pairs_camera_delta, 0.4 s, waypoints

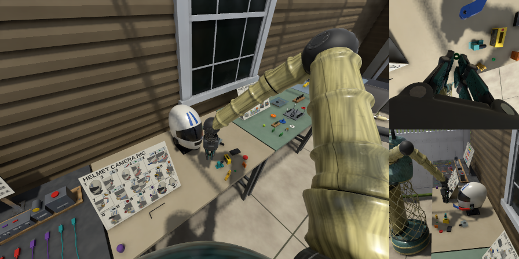R 90 155 916, 1 75 66, 100 2 -4, 12. Base. Head -15 40. Camera 1685, 0 -77 -64

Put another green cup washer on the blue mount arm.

position x=+28 y=-89 z=+35 rotation rx=-0.9 ry=+1.8 rz=+1.7 grip=-2 | base forward=+0 left=+0 turn_left=+0.0
